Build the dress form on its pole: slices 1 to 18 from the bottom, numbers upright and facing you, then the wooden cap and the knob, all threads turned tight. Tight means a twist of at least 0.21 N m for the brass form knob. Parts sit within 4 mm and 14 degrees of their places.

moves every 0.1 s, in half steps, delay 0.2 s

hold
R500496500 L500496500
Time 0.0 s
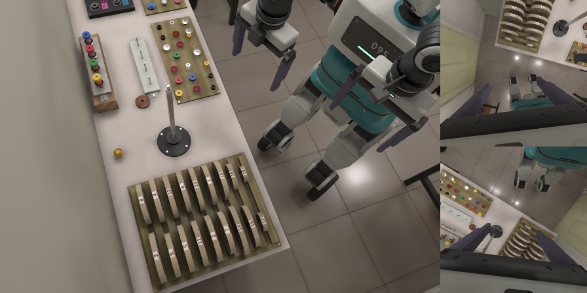C566 R535671377500600500567500426128e525618450 L589660333500600500433500574128e657606305

R500486500e500486500 L500486500e500486500
R500480500e500478500 L500480500e500478500
R500484500e500482500 L500484500e500482500
L500496500
hold
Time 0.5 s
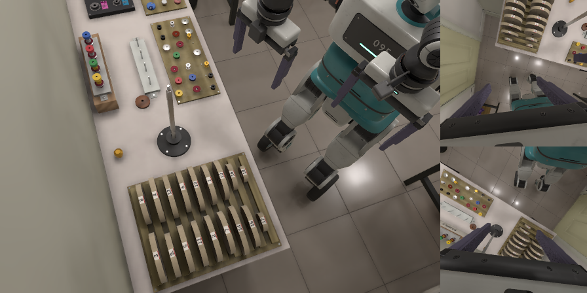C566 R535668377500600500567500426128e525615450 L589656333500600500433500574128e658603305

hold
hold
hold
B507500494
B519500484
B534499472
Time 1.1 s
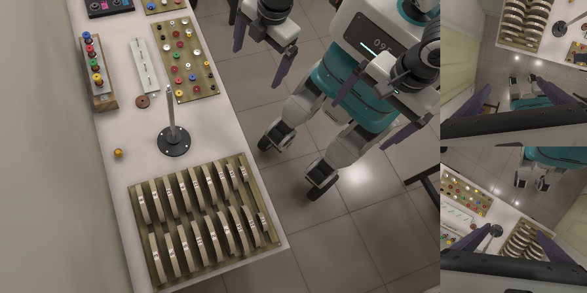C566 R535668377500600500567500426128e525614450 L589656333500600500433500574128e658603305

B545498462
L494502499 B554498455
R498502502 B559498450
B562497448
B560497449
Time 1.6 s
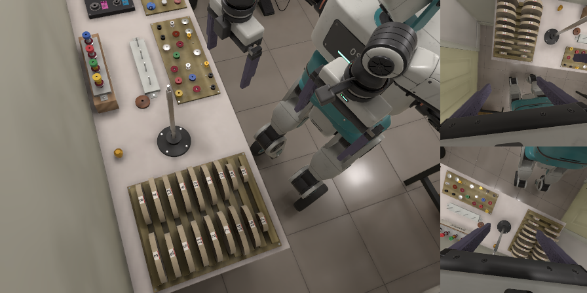C566 R514668377500600500557500418128e516614451 L562656326500600500443500582128e631603291

B555497454
B547498460
B537499468
B525500478
B512500490
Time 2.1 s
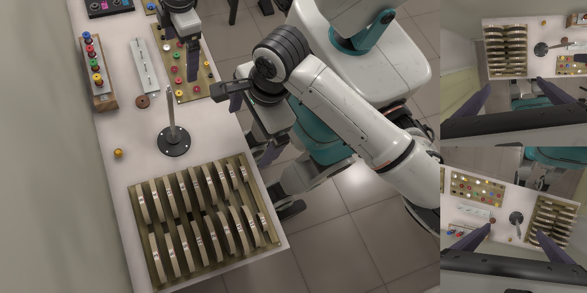C566 R486668382500600500542500409128e500614454 L524656323500600500458500591128e584603277

R504498499 L506498499
hold
hold
hold
hold
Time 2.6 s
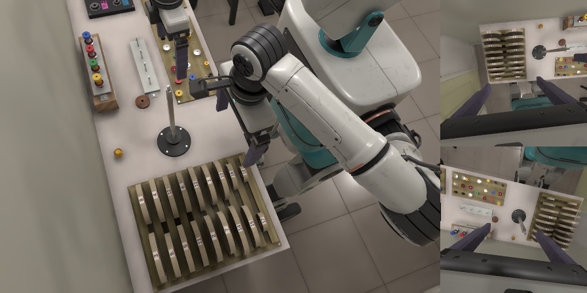C566 R482668383500600500539500408128e497614455 L519656323500600500461500592128e574603274

hold
hold
hold
L500502500500498500500
L500502500500494500500
L498504498502490500500
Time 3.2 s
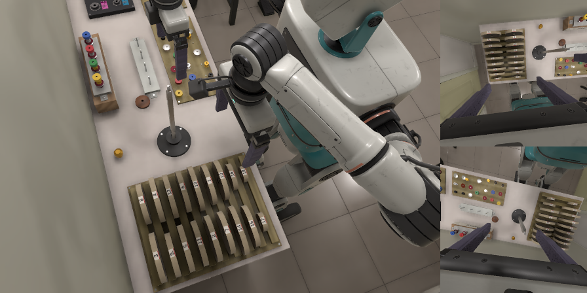C566 R482668383500600500539500408128e497614455 L519656323500600500461500592128e574603274

L496506499502486500500
L495508497502482500500e497510490
L495510497504478499500e496512488
L495512497504472499500e498512488
L495514497504468499500e498512488
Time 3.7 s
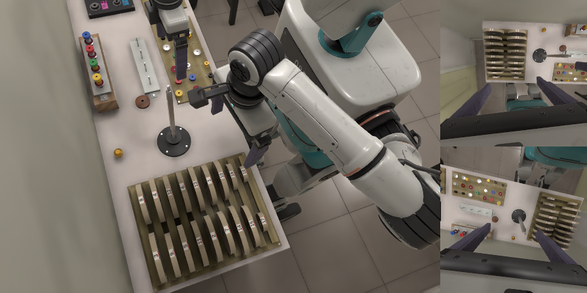C566 R482668383500600500539500408128e497614455 L518658323500600502449499586128e574604273

L494516497506464499500e498514486
L492516497506460499500e500514486
L491518495506456499500e500516486
L491520495506452499500e500518484
L493522495508448497500e500520482
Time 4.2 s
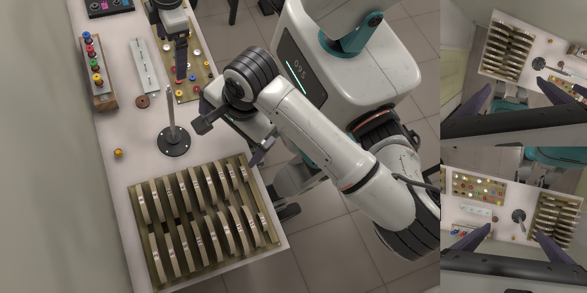C566 R482668383500600500539500408128e497614455 L516662322499600506423495564128e573607270

L493524495509446495500e500520482
L491526495509444495500e500522482
L491526495509440495500e500524482
L491526495509436493500e499526480
L493528495509434491500e499526480
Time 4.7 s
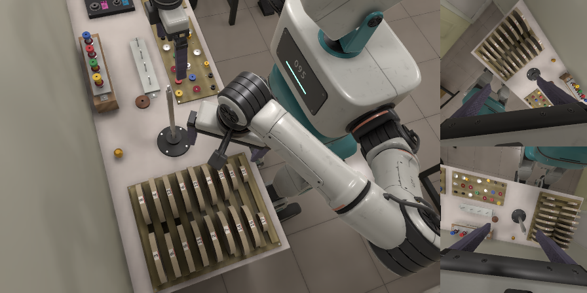C566 R482668383500600500539500408128e497614455 L514669320498599513402496518128e573612265

L493530495511432490500e503526479
L493530495511430488500e505526481
L493530495510430486500e503528481
L493532495512428486500e505528481
L493532495512426486500e507528481
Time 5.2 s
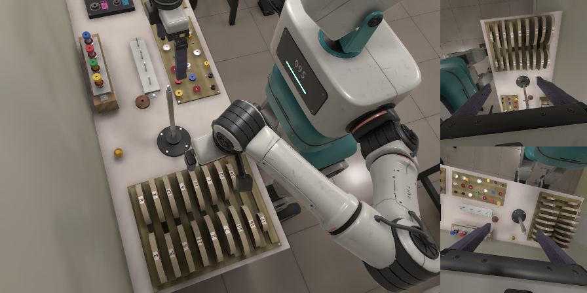C566 R482668383500600500539500408128e497614455 L512676319496598521410506456128e573619260

L495532495512426484500e507530481
L497532496514426482500e508530483
L497532496513426480500e510530483
L497532496513428480500e512528482
L497530496513428480500e510528484
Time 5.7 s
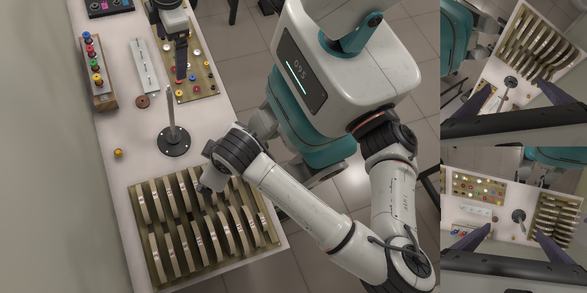C566 R482668383500600500539500408128e497615455 L511685318494595529461524411128e575627255

L499530496513428478500e508528487
L499530496513430478500e510528486
L501530496513432476500e514526486
L501528496513432476500e513524488
L502528498513434476500e514524488
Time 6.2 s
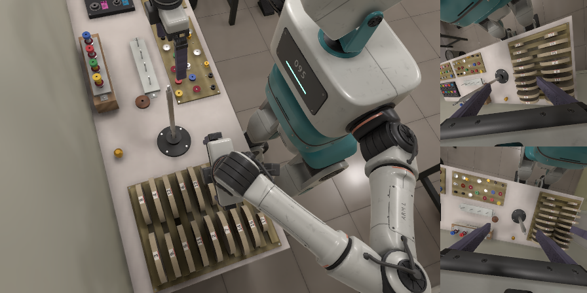C566 R482668383500600500539500408128e497614455 L510694317491593536530537412128e578635251

L502526498513438478500e513524490
L504526497513440478500e517522490
L504524497513442476500e513518492
L504522497513446476500e513518492
L504522497511448478500e513522492
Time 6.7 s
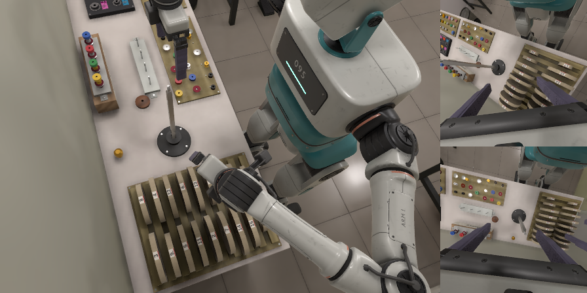C566 R482668383500600500539500408128e497614455 L511701316488590541580533451128e582642248

L504520497509452481500
L504518499509456481500
L504516499510460483500
L504514499510462484500e510516497
L504514497508466485500e511518494
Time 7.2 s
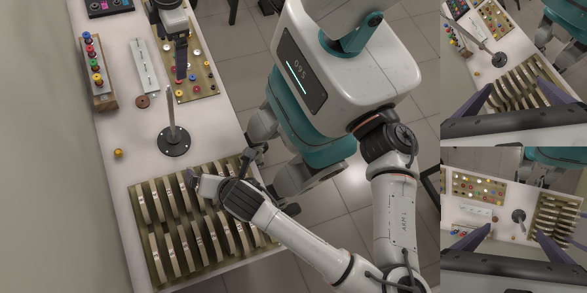C566 R482668383500600500539500408128e497614455 L512706316486588544598518496128e585646246

L502512498508472487500e508512497
L502510500507476489500e508510497
L502508500505478489500
L502506500505484491500
L502504500503488494500
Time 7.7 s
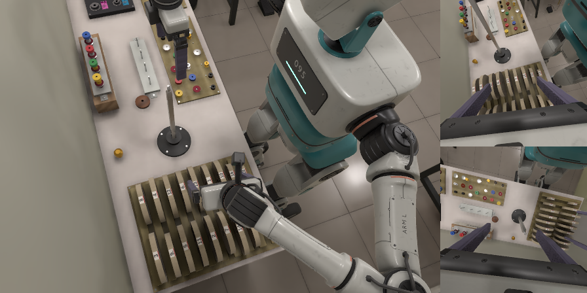C566 R482668383500600500539500408128e497614455 L513710315484587547597505525128e588649245

L502504500501492496500
L500502500502496498500
hold
hold
R499502504497508494489 L500504498498500500460
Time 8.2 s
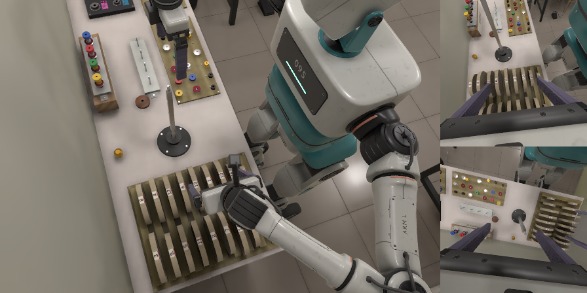C566 R482668383500600500539500408128e497614455 L513711315484587547594500533128e588650245

R495504509494516489500 L502508498498500500460
R492506513491526481500 L502512498500500500460
R492506517491536475500 L502518498
R490506517488540473500 L501524496
R488506518488538473500 L501528496500500500460
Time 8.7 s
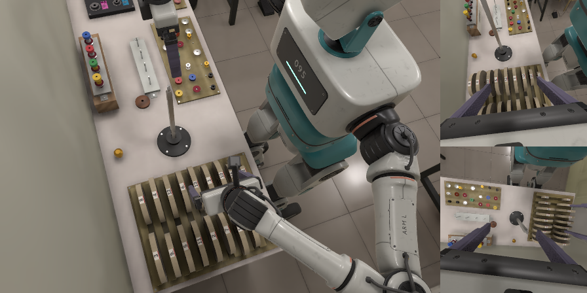C566 R481669385510599494524492403118e496617458 L513713315484587547594500533122e589650245

R488508518488538473500 L501530496500500500460
R488506516488540473500e507524533 L501534496500500502460
R488506516488540473500e509522535 L501536496500500502475
R488504518488540473500 L501536496
R486504518488540473500 L500538498
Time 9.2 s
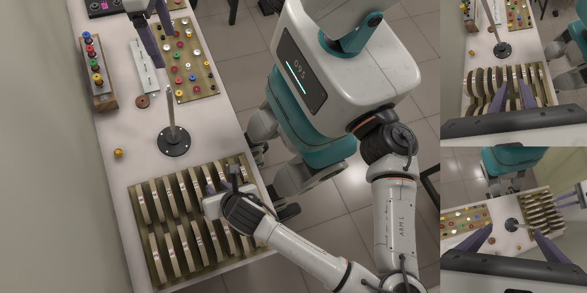C566 R477671389529592476483480403117e496625467 L514721314483586547594500533025e589654244

R484504516488538473500 L500538500
R484504514488538473500 L500538500
R486504512488540473500 L500538500
R489508508488540473500 L499538504
R492512499488538473500 L499536504
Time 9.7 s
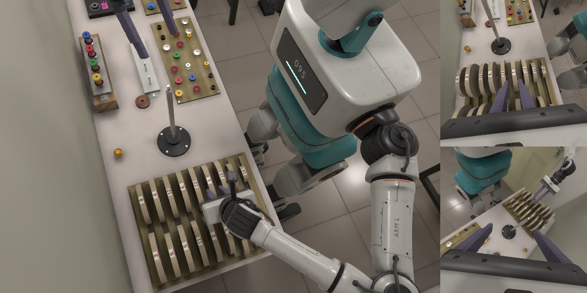C566 R474672394538579453444479420117e499633477 L514731313483586547594500533025e589657244

R496518486488538473500 L499532504
R501522476488540473500 L499528504
R505526465488540473500 L499524504
R509528460489536475500e522524525 L499518504
R508522467491530479500e519516520 L498514502
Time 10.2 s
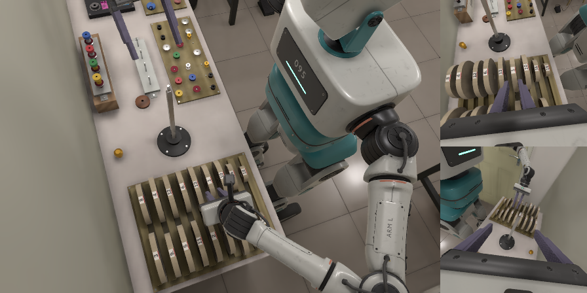C566 R472676391534563431415490449117e504642486 L513740314483586547594500533025e587661245

R505514477494522485500e514512514 L498510500
R502508488
L500502500
hold
R500500500500500500500
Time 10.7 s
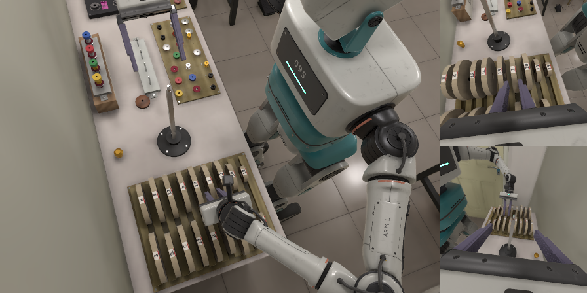C566 R474681384528555421406500467117e508646491 L513743315483586547594500533025e585662245

hold
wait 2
L499510510
L499522520
L497532525
L493536521
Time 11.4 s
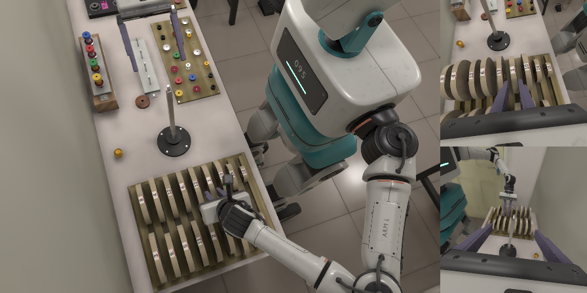C566 R474681384528555421406500467117e508646491 L513745316483586547594501533025e585663245

L493534519
L494530515
L497518510
hold
hold
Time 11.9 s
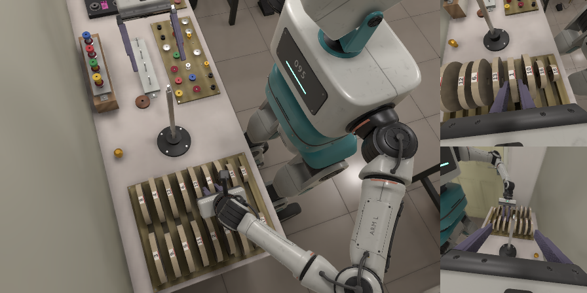C566 R474681384528555421406500467117e508646491 L511753322483586547594500533025e579667248

L500500500498500500487
hold
L498500500500500500500
hold
L500496498e498494500
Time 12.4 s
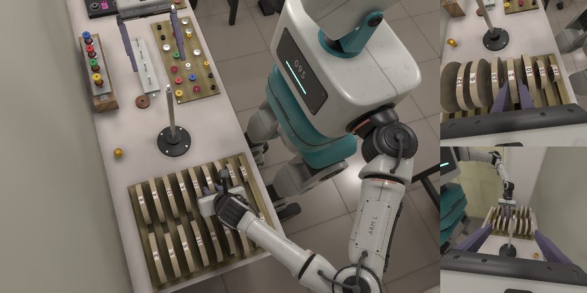C566 R474681384528555421406500467117e508646491 L511754322483587547594501533015e578667248

R501496492499504494500 L500478500e500482498
R502490482500508488500 L500454500500500500495
R502484469503510479500 L500426500
R500480460502514473500 L500402500
R500478456504516469500 L500392500
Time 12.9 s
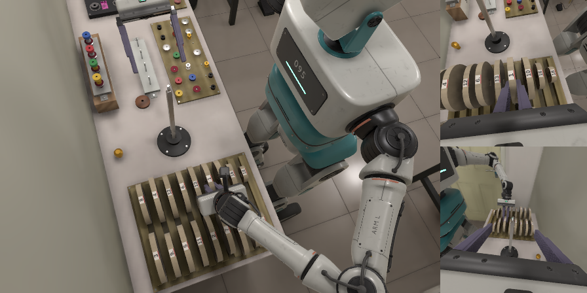C566 R474680381528553420405506471117e507646490 L511747322483587547594501533015e579664247

R500476456504516469500 L500392502
R500478454502516469500 L498392500500502502500
R501480451502518469500e483482476 L492392499501504506500
R503484447504518469500e482480474 L475400497500508514500
R504488443504516469500e482480472 L461410495497514525500
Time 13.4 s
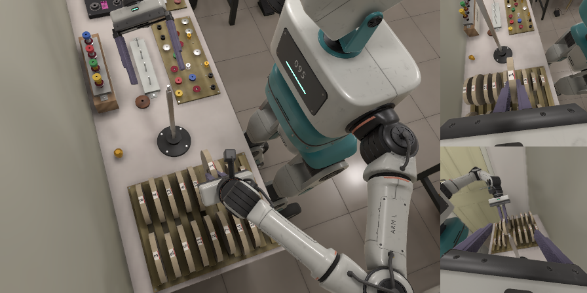C566 R474674369531547417407535485117e501642483 L511718322482587547595502532015e583654246

R505498435502516469500 L453428494496516531500
R508504428502518471500 L449442495496518533500
R512510426504516471500 L449448495496518533500
R510510428502516471500 L449450495496518533500
R508510442501514478500 L449450495496518533500
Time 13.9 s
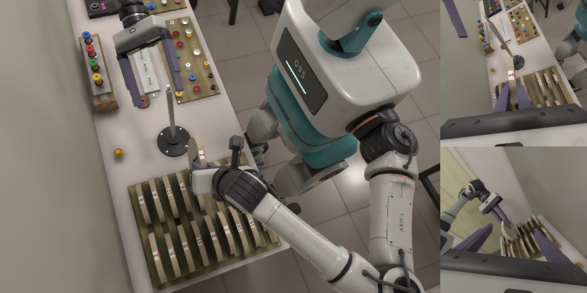C566 R476673352530541414420560501117e495637474 L500697320468582548595526518015e584648246

R504506459502510484500 L449450495496518533500e498498500
R503502479 L449448495497518535500e494496503
L451446497497518535500
L452448503498518533500
L455452510498516531500
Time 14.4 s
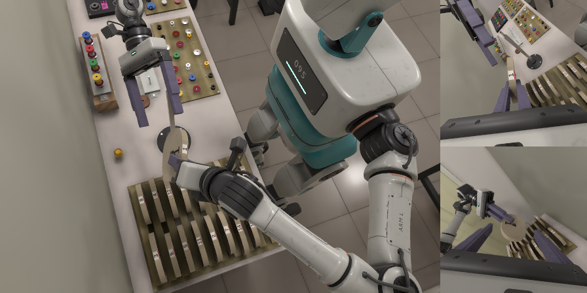C566 R477675340529538412431572508117e490636466 L486683319453571552584555501015e582647247

L472466528499510520500
L489482540499504510500
L498494531499502504500
hold
hold
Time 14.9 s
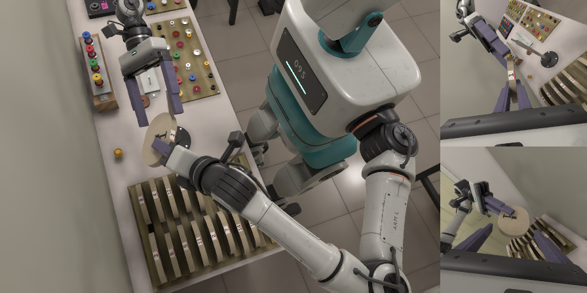C566 R477674340529538412431571508117e490637466 L478674325446562556571570492015e578647248

L502500498
hold
hold
R498500484
R496500468
R496500458e485492462
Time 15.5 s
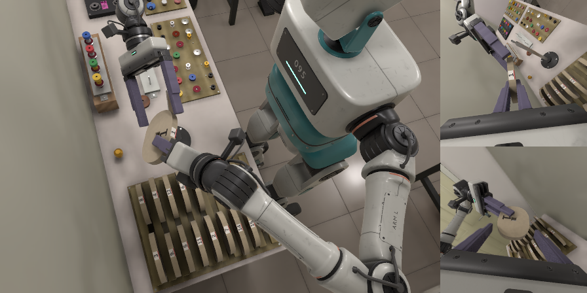C566 R477674340529538412431571508117e491637466 L478674326446562556571570491015e577647248

R494500454498500500500e484494460
R494500456
R495500464
R497500480
hold
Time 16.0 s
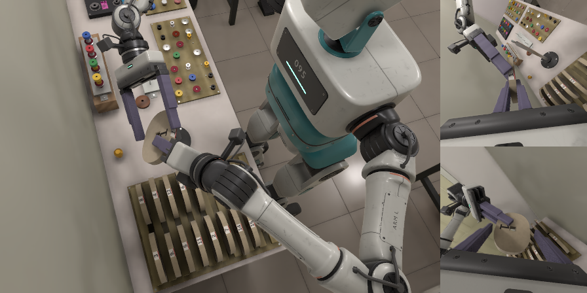C566 R476674330530538412430571507117e487635456 L478674326446563556571570491015e577647248

hold
R500498500500500500476
hold
R500500500
hold
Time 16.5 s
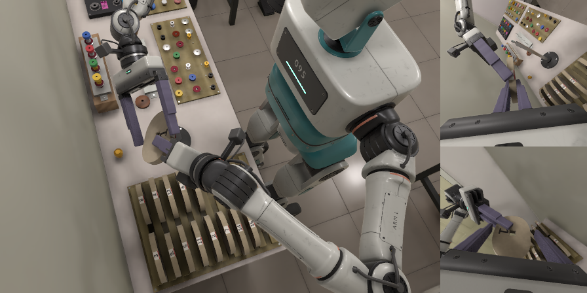C566 R476674327529538412430571507117e486635454 L478674326446563556571570491015e577647248

hold
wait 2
R498500500500502500495
L500498500500500502510
hold
hold
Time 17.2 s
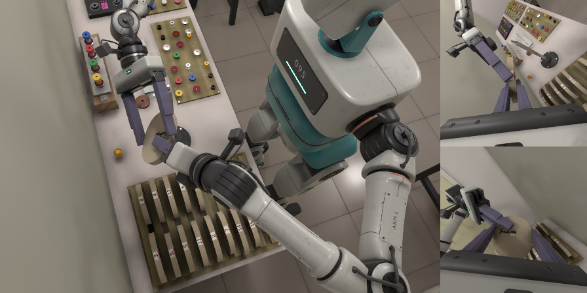C566 R476674327530537412431572507096e486636454 L478674326446563556571570491015e577647248

hold
R503500504 L504498497
R502500518 L512490484
R505498536499498504500 L522482469500500498500
R509496547498492512500 L539484448499496494500
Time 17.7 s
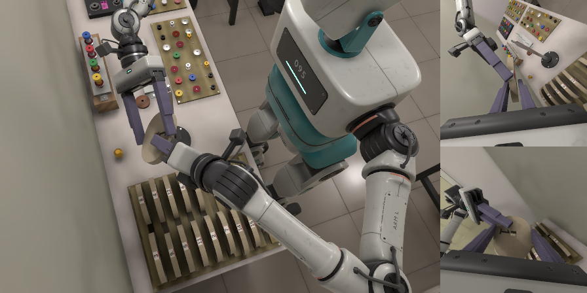C566 R476675328529538412431572508096e486635455 L479673325445562556571570492025e578647248

R507496553499486522500 L551498432498492488500
R507494550498484527500 L551532430497488480500
R506494546498484529500 L544566435494484473500
R506494544498484529500 L538582442494480469500
R504492542498484531500 L540584442494480469500
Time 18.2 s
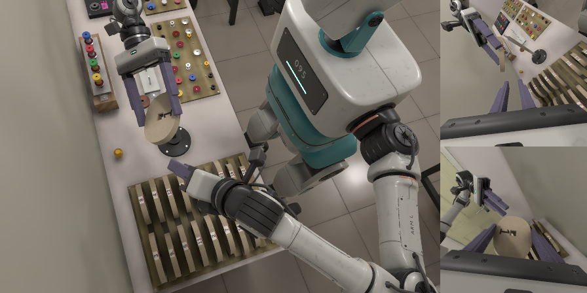C566 R478673341530541414419559499096e490636464 L490675309448569551579562496025e590648245

R506494542496484531500e518496526 L542584442494480469500
R506494542496484529500 L542582442494480469500e520504497
R504494542498484529500 L543582444494480469500
R504494544498484529500 L540580442494480471500
R506494544498484529500 L542582442494480471500
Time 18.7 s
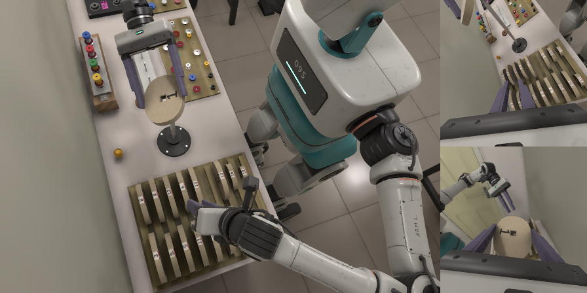C566 R479672352530547417407533485096e495636473 L501698294462584539592537510025e597650243

R504494542498484531500 L542580442492480469500
R503500540498484529500 L543582444494480469500
R503508538498484527500 L541584448494482471500
R504522526498490518500 L533590459495486476500
R502532512499496508500 L523592475496488482500
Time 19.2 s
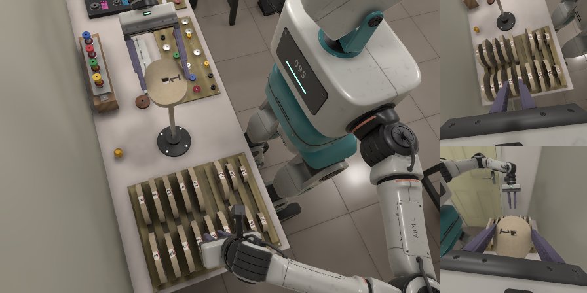C566 R480671364528553420405506470096e500638481 L513720278482594529596510526025e599654243

R499524504500498502500 L513578488497492490500e484514500
L504556497497498496500e486508502
R502500500 L498528500
L500510502
R500500500
